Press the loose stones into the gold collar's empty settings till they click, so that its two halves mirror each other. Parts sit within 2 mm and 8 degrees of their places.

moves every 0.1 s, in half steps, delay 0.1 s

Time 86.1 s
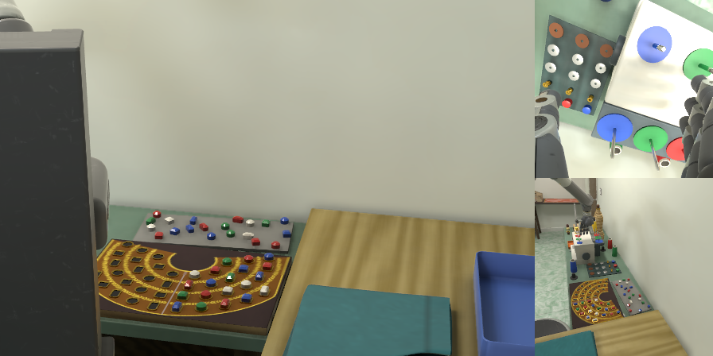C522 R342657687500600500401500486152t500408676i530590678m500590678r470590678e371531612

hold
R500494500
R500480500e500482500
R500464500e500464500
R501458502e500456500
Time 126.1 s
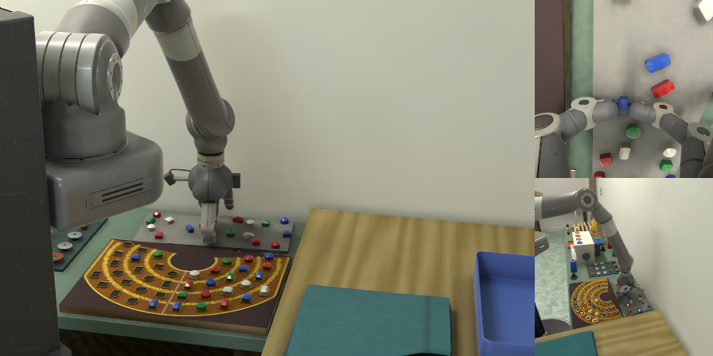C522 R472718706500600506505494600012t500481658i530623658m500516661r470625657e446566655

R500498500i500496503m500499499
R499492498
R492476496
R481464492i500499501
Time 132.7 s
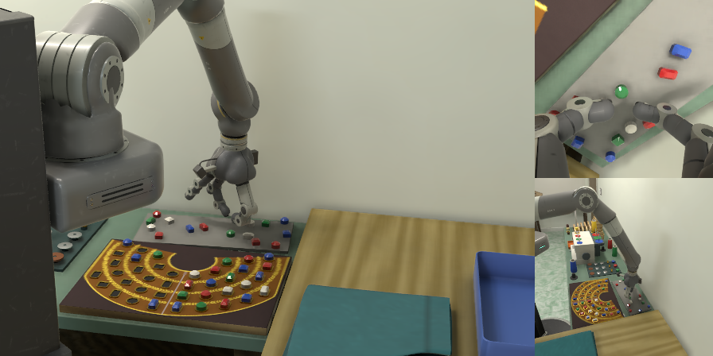C522 R483709710497600505440494579020t500477658i530625657m500520660r470624657e461562651

R500530500
R500530500
R499524498
R499518498500500500500
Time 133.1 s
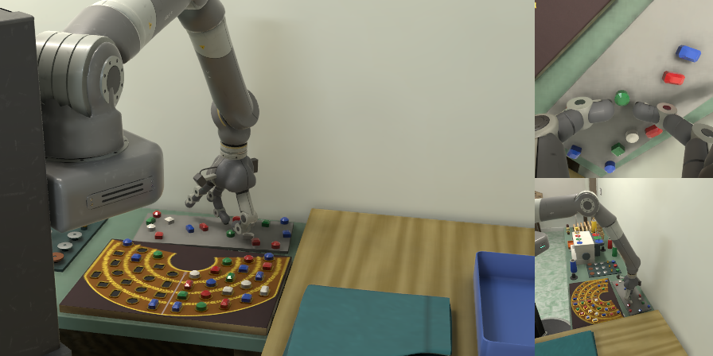C522 R483715710497600505440494580020t500477658i530625657m500520660r470624657e462568652

R500512500
R501508502
hold
hold
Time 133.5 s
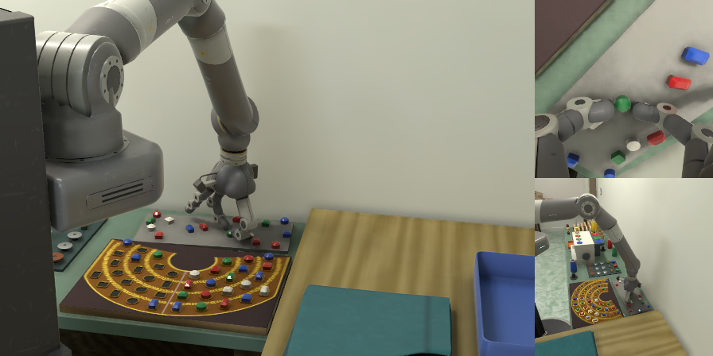C522 R483718710497600504440494580020t500477658i530625657m500520660r470624657e462570652

hold
Rt500504499m500495500
hold
Rt500504500m500495500
Rt500504500m500495500
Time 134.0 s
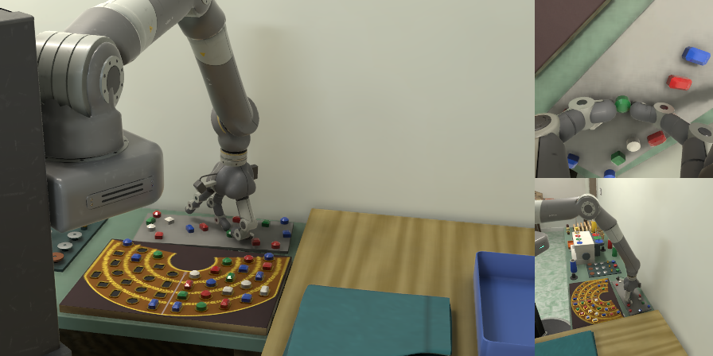C522 R483718710497600504440494580013t500480658i530625657m500516660r470624657e462570652

Rt500499500m500499500
Rt500499499i500498502m500498499r500498502
Ri500496504r500496504
R500496500t500501499i500495504m500497499r500495504
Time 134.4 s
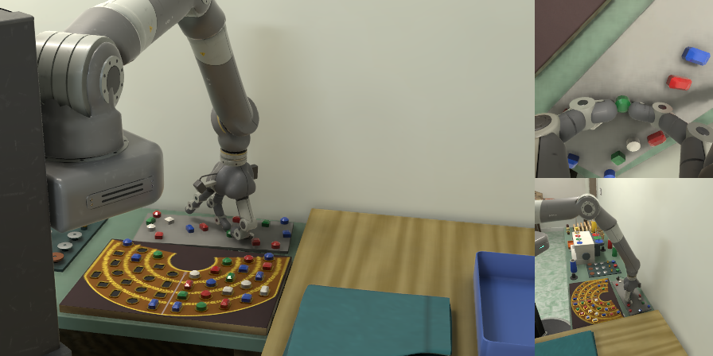C522 R483718710497600504440494580012t500480658i530624658m500515660r470624658e462570652

R495484491i500497503m500498499r500496504
R488470479r500498501
R476466458i500498501r500498501
R462474430i500499500
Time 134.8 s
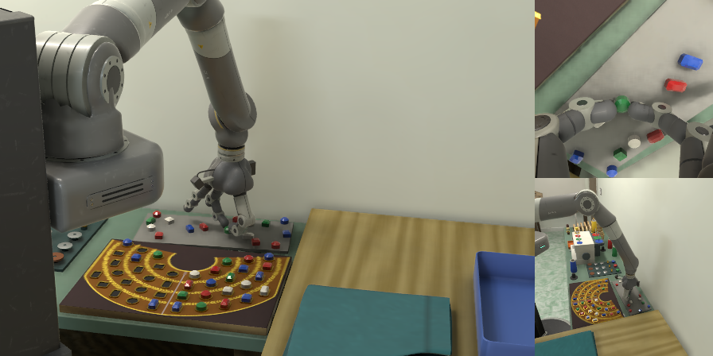C522 R480713705497600505440494580012t500479658i530620661m500515660r470619662e461562651

R454482411i500499500
R452488405i500500501
R450490406
R450490406
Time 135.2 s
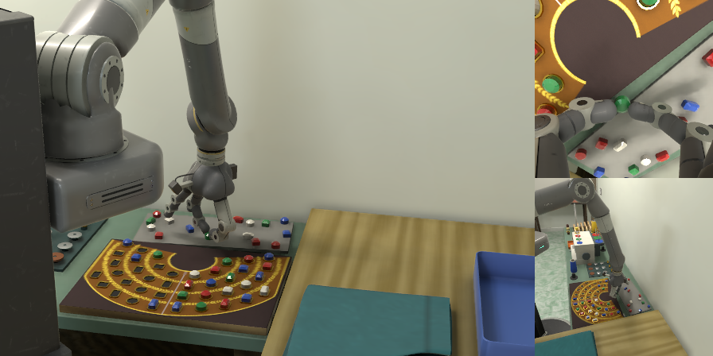C522 R470710688497600505440494580012t500479658i530619662m500515660r470618662e460552647

R450490406
R450490406i500501499
R452490408
R452492408
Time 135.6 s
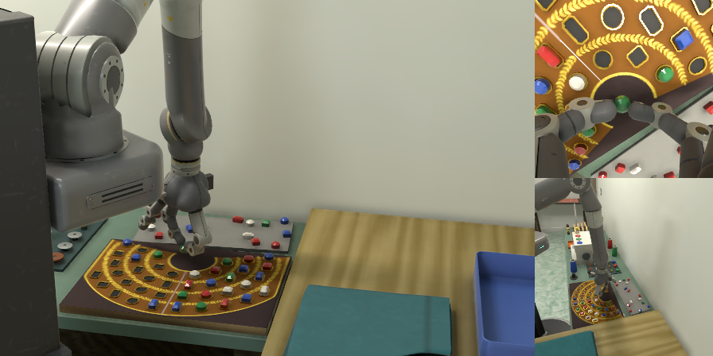C522 R459708667497600505440494580012t500479658i530618662m500515660r470618662e458543644

R450494406i500499501
R452494405
R452496405e499496498
R450498406i500501499e500504503
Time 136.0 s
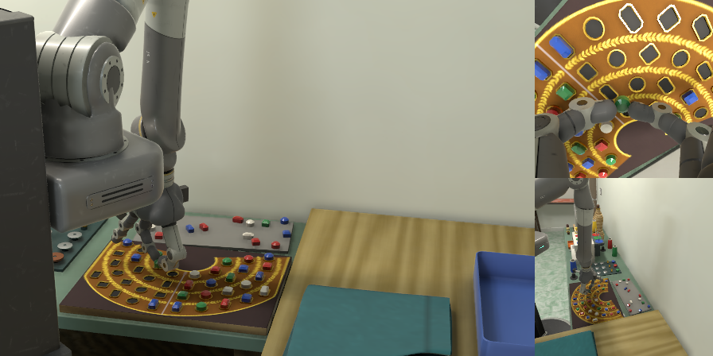C522 R446706645497600505440494580012t500479658i530618663m500515660r470618662e457539642

R458502419e501512507
R466504435e499516508
R479504458i500499500e496514508
R491502482e501504504
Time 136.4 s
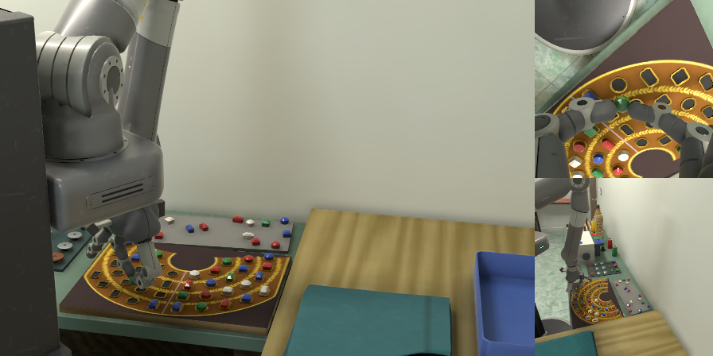C522 R438707630497600505440494580012t500479658i530619662m500515660r470618662e457541644

R497500497e503500500
Re502498499
hold
R500510500
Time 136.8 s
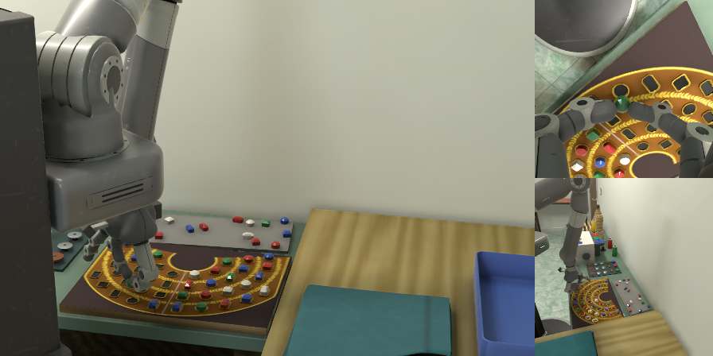C522 R438707630497600505440494580012t500479658i530618662m500515660r470618662e457541644

R501526502
R501534502
R500530500
R500524500
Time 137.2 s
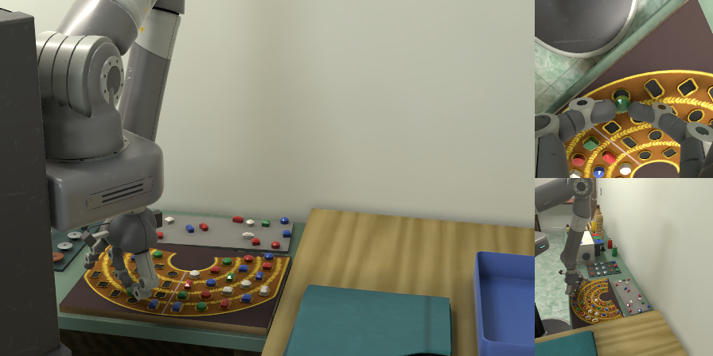C522 R438713630497600504440495580012t500479658i530618662m500515660r470618662e458548647

R502518499
R500512500
hold
hold
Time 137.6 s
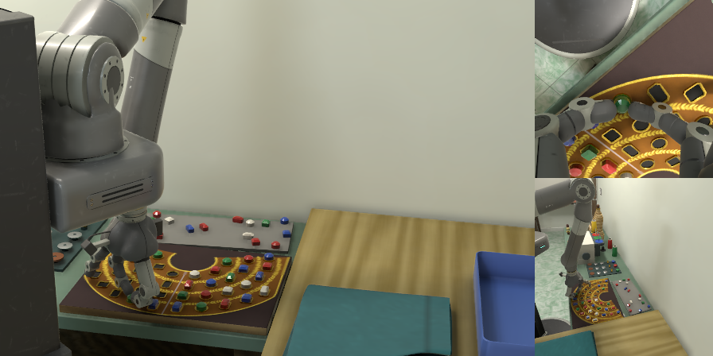C522 R438715630497600504440494580012t500479658i530618662m500515660r470618662e459551648

hold
R500498500t500501500
R500496500m500499500
R500490500t500499500m500501500
R500482503t500498500m500503500
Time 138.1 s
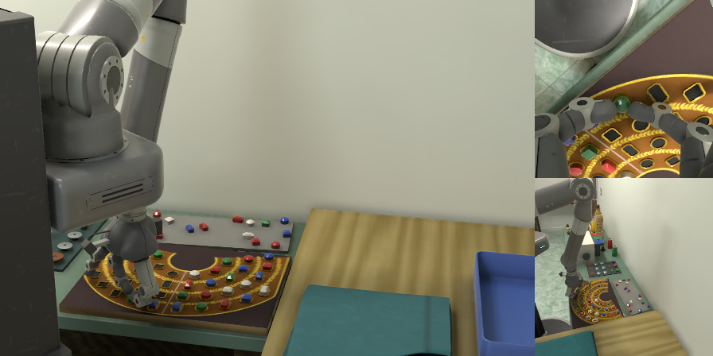C522 R438715630497600504440494580012t500479658i530618662m500515660r470618662e458551648

R490484513507500505500t500497500
R480492523512500508500t500499500i500503498m500503500r500503498
R485500520509500508500i500505496m500502500r500505496
R493506508t500501500i500505496r500505496
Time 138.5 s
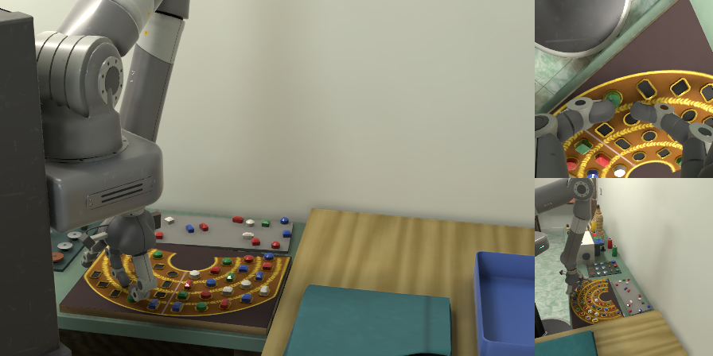C522 R436712634493599510440488579017t500477658i530619661m500518660r470619661e463549645

R497514500i500504497m500501500r500504497
R499522498
R498530501i500501499r500501499
R497534503
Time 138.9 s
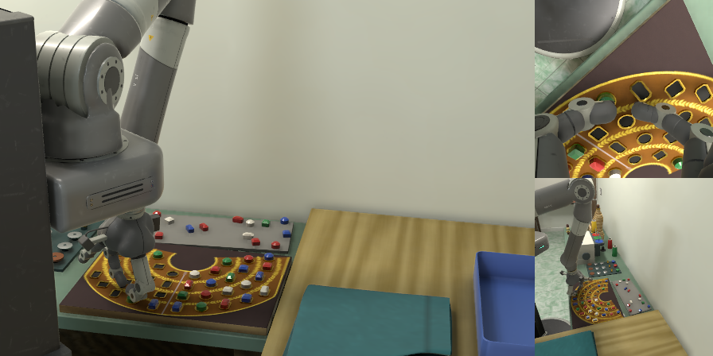C522 R436714633492599510440488579015t500481654i530625657m500519660r470624657e463552647

R495532507t500496506
R493528508t500495509
Rt500494510
Rt500493512
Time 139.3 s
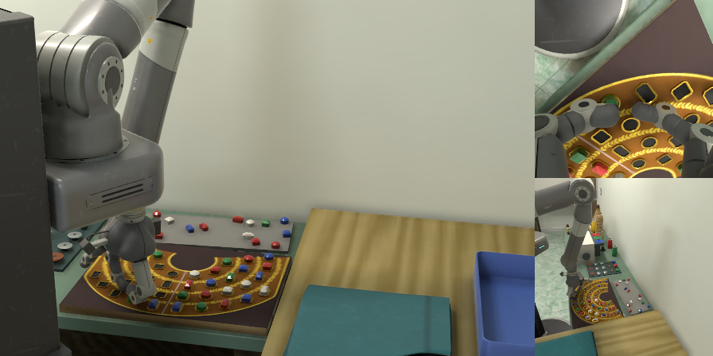C522 R436716633493599509440489579013t500483650i530624657m500519660r470624657e462553647

R493522508t500492513
R493506508t500491514e523512497
R496488511t500489515e524492488
R512478524t500489513
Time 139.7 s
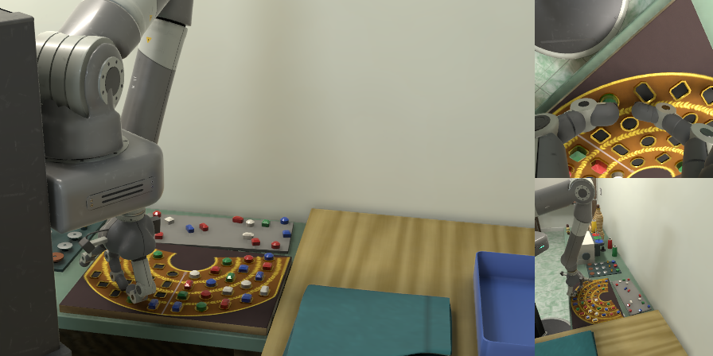C522 R435714634493599509440489579015t500480656i530624657m500519660r470624657e463550646

R533472538504496502500t500491509
R552478555501482502500t500496503
R565488568500470500500t500504495
R571494576500462500500t500507492
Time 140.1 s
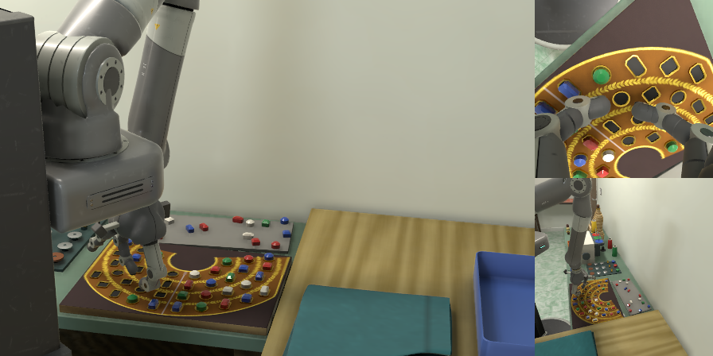C522 R442709641492599510435487575024t500471667i530624657m500519660r470624657e465544642

R570496577500458500500t500506493
R569496576499456498500
R567496574499456498500
R567496577500456500500
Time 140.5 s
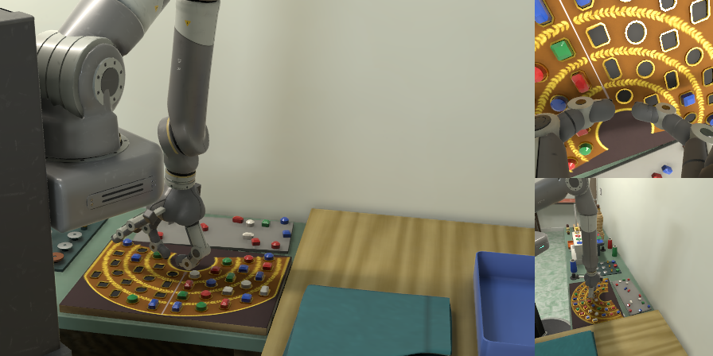C522 R459708660489599506413488547018t500478659i530624657m500519660r470624657e473543638

R569498576500456500500
R569498576502456499500e536530494
R567498577500456497500e533534496
R566500575500456497500e534542498
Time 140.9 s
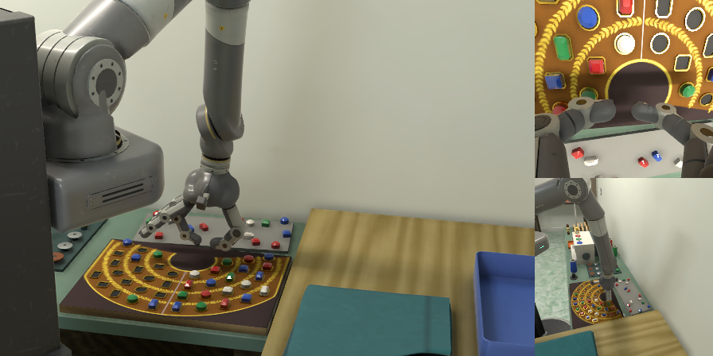C522 R475707676489599502402488515017t500478658i530624657m500519660r470624657e483549635

R569502576502458499500e531548501
R567504574500464500500
R562506571500470500500
R549508558502482499500
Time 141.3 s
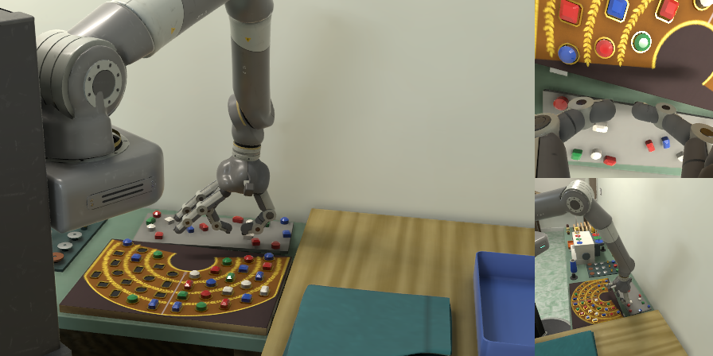C522 R488708690489599498401489487017t500478658i530624657m500519660r470624657e488558635

R538508541
R520504522
hold
hold
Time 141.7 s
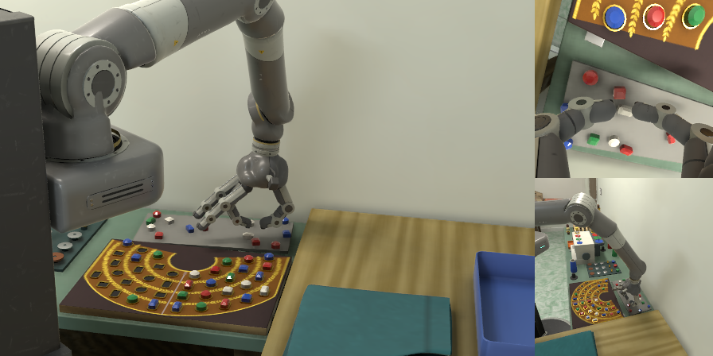C522 R497709700489599497403489479017t500478658i530624657m500519660r470624657e490567637

hold
R500512500
R498524501
R499528498
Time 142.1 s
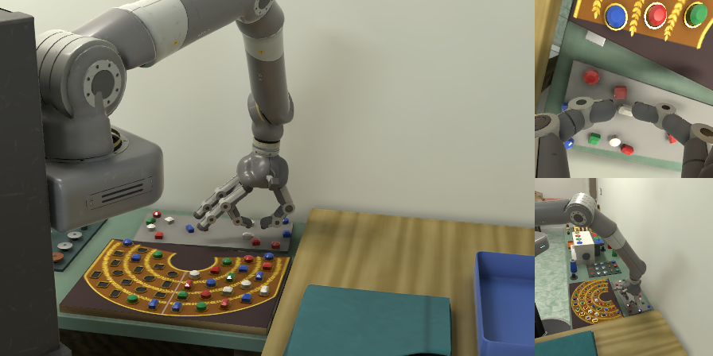C522 R497710699490599498403489480017t500478658i530624657m500519660r470624657e490567637

R500526500
R500524500
R500520500
R500514500
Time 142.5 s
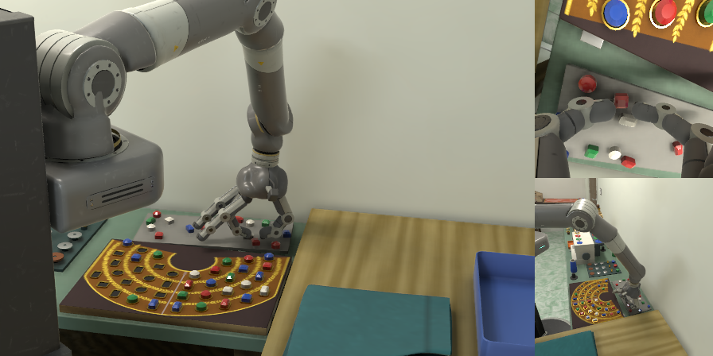C522 R497716700490599498403489480017t500478658i530624657m500519660r470624657e490573638

R499508498
hold
R500500500
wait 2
Rt500504499m500495500
hold
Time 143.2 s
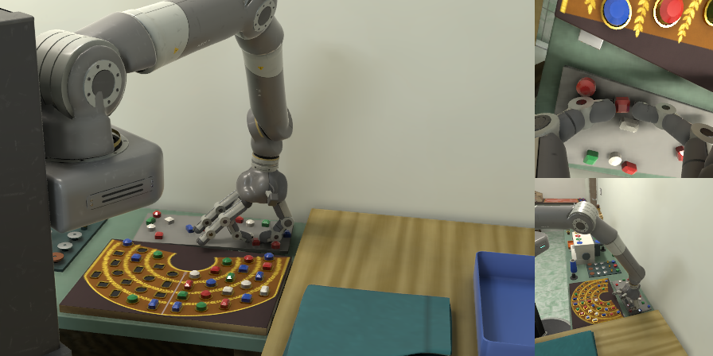C522 R497718700490599498403489480016t500479658i530624657m500519660r470624657e490574638

Rm500495500
Rt500504500m500495500
Rt500499499m500499499
Rt500499499i500498502r500498502
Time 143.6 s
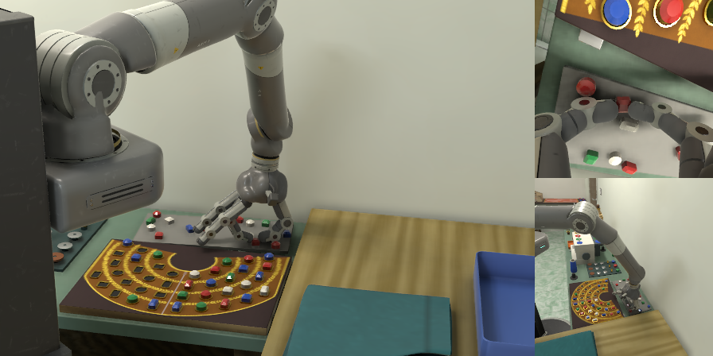C522 R497718700490599498403490480010t500482658i530624657m500515661r470624657e490574638

R500500500i500496504m500498498r500496504
R500496500t500501499i500495504r500495504
R496484495i500496504m500498500r500496504
R487470490t500502500i500497502
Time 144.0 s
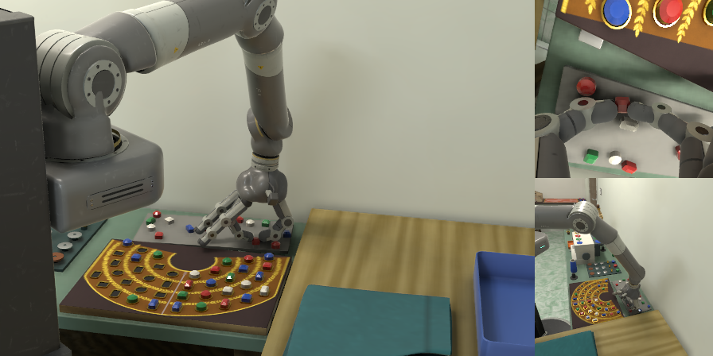C522 R497717699490599498403490480010t500480657i530620661m500514660r470620661e490574638

R470466478500504500500r500499501
R446472461500510500500r500500499
R429480450500516500500t500501500r500501499
R422484445498520501500r500499500
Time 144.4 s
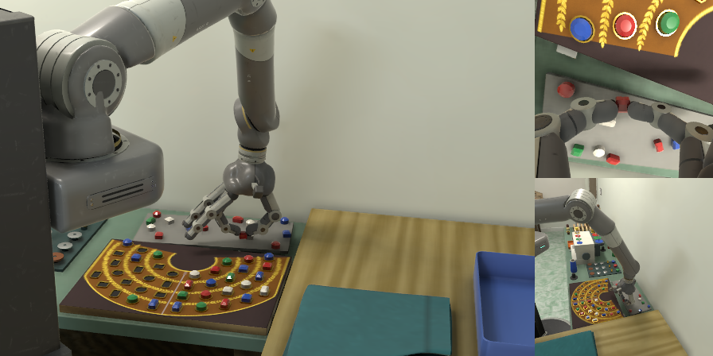C522 R488711693490599499402490485010t500481658i530618662m500514660r470618662e488563637

R421486443498520501500
R422486445498522501500
R422488445500522500500
R419490444500520500500
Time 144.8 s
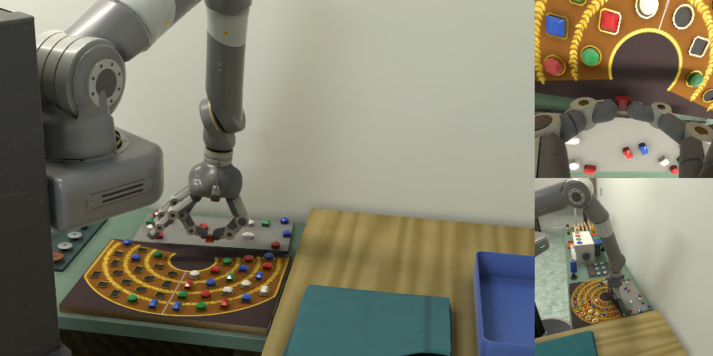C522 R470708682490599500401490501010t500481658i530618662m500514660r470617663e480551638

R421492443498520501500
R423494446498518501500
R434496453498514501500
R447500463
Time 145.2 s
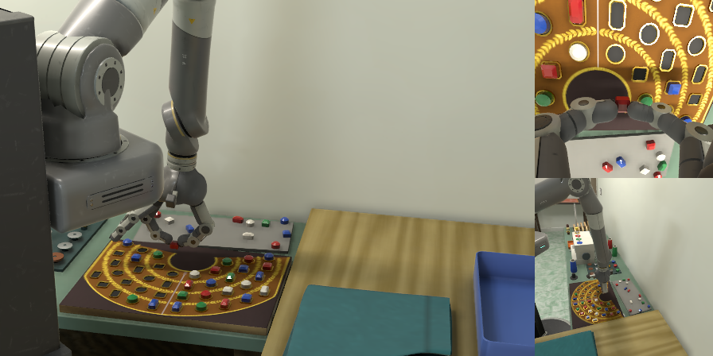C522 R451706669490599502402489517010t500481658i530618662m500514660r470617662e465542641

R468502477
R488502489
R497500497500500500500
R500500500
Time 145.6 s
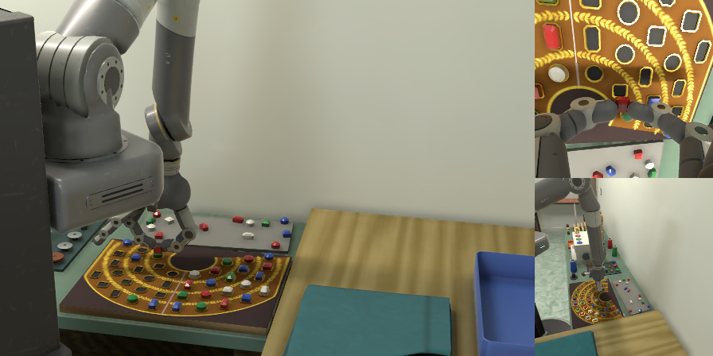C522 R447706666490599502402489518010t500481658i530618662m500514660r470617662e462542642

hold
R501510502
R501526502500502500500
R500534500
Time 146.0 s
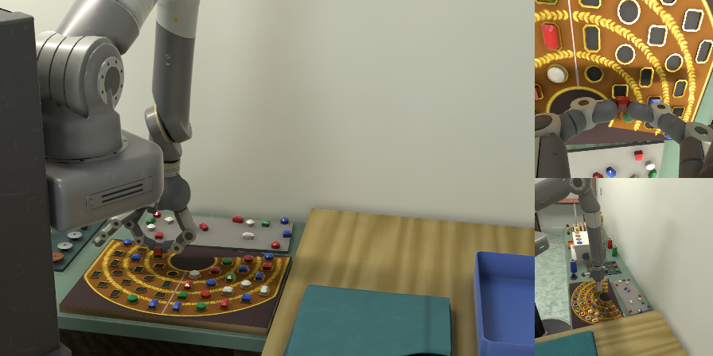C522 R447709666490599502402489518010t500481658i530618662m500514660r470617662e462544643

R500532497
R502524499
R500518500
R500512500
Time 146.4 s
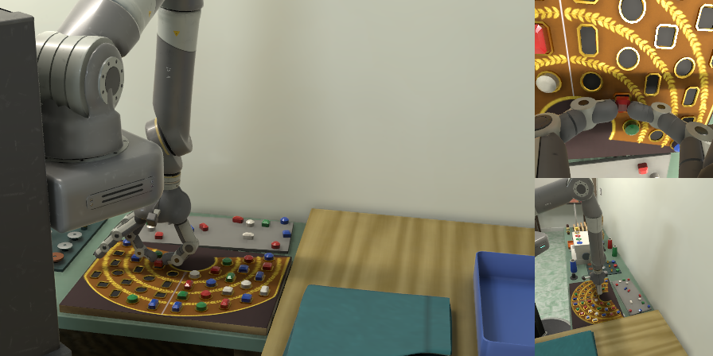C522 R447715666490599502402489519010t500481658i530618662m500514661r470617662e462549646

hold
hold
R500498500m500498499
R500496500m500499500
R500490500t500499500m500501500
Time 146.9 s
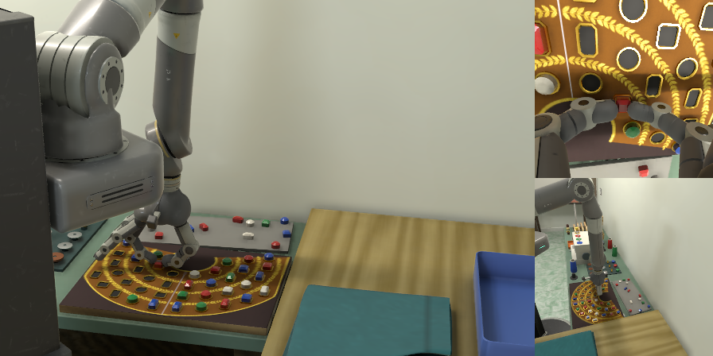C522 R447715666490599502402489519010t500481658i530618662m500515660r470617662e462549646

R497482500t500497500m500503500
R481484502500500503500
R468494505501500504500t500499500i500503498m500503500r500504498
R477502503i500505496r500505496
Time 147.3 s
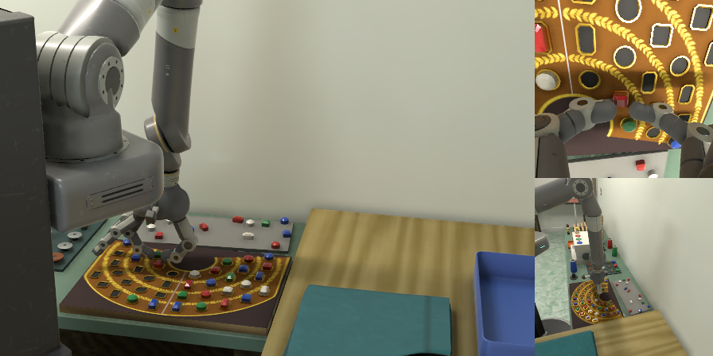C522 R445712666489599502402489519014t500479658i530618662m500516660r470617662e461547645

R488506502t500501500i500505496r500505496
R497514500r500503497
R500522500i500502498r500503498
R500530500
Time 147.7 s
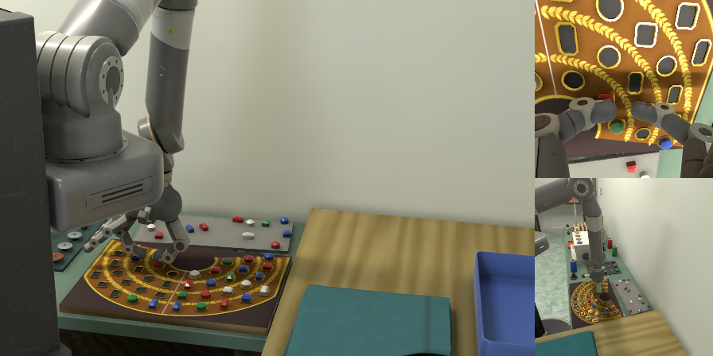C522 R442713667488599503403488519014t500481656i530623658m500518661r470623658e460548646

R497536500500500503500t500497504
R494534499
Rt500493510
hold
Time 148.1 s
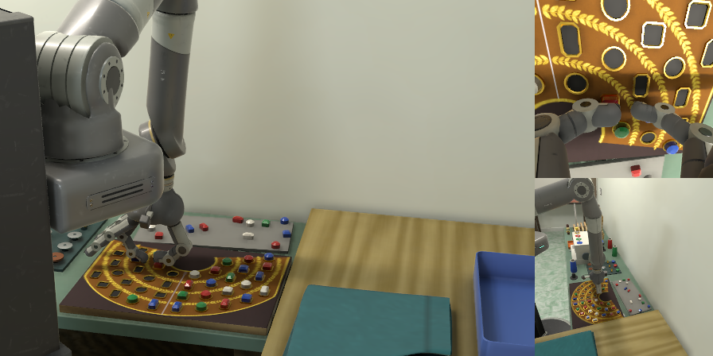C522 R443715667489599503403489519010t500485650i530624657m500518661r470625657e459550647

Rt500491513
R490524500t500487513m500502500
R490508500t500486514
R491490505t500483515
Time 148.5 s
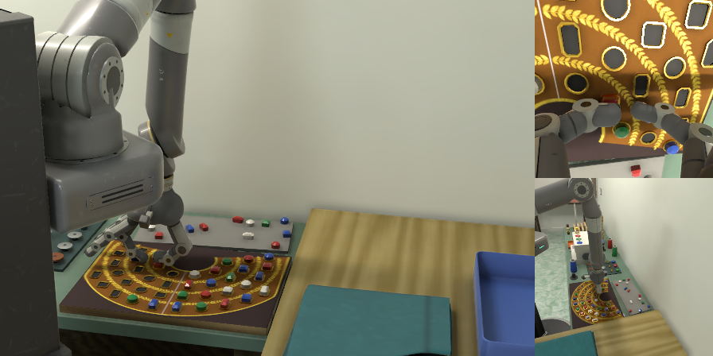C522 R443715667489599503402489519012t500483652i530624657m500519661r470625657e458549647

R495478522501496504500t500484513
R499470547503492503500
R498476574503476503500t500494503e510498497
R496486593504460499500t500505495e508516507
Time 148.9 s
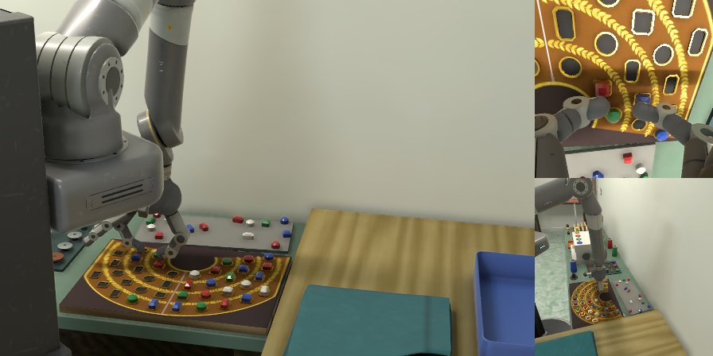C522 R441710672488599503402488516027t500469665i530624657m500520661r470625657e460546645

R489494601507452499500t500509492e512530511
R492496602507448499500e514538512
R492496602508446501500t500505496e517546512
R493496603508446501500
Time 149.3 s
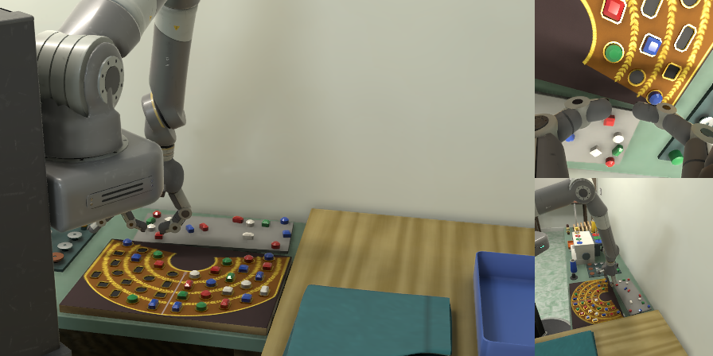C522 R440708696487599502404488475021t500475659i530624657m500520661r470625657e463555648

R493498603508446504500
R492500602508448504500
R493504600508452504500
R491504597507458502500
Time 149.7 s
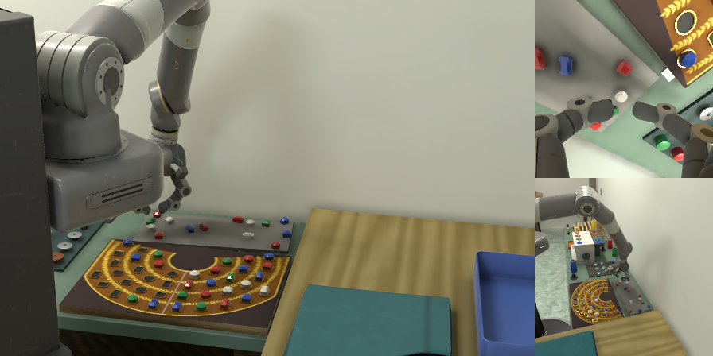C522 R439708718484599502422488439020t500477658i530624657m500520661r470625657e465571651

R494506579506474501500
R495506558506490501500
R498504530503498500500
R500502510
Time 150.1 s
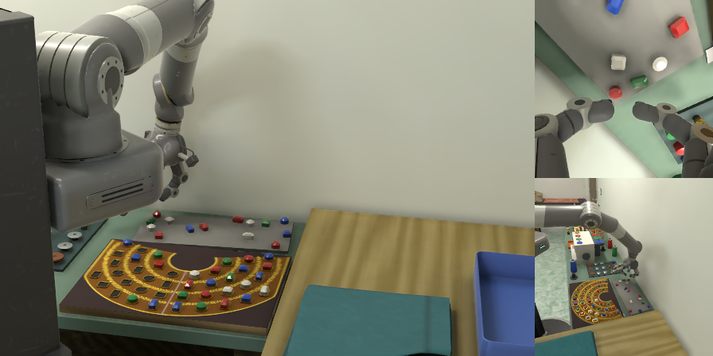C522 R438709734483598501433489426020t500477658i530624657m500520661r470625657e461583654

hold
hold
R500510500
R500522500
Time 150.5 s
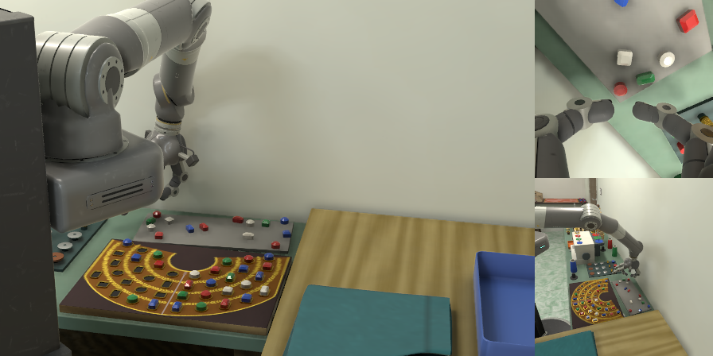C522 R438709734483598501433489426020t500477658i530624657m500520661r470625657e461583654

R500528500
R500528500
R500524500
R500520500
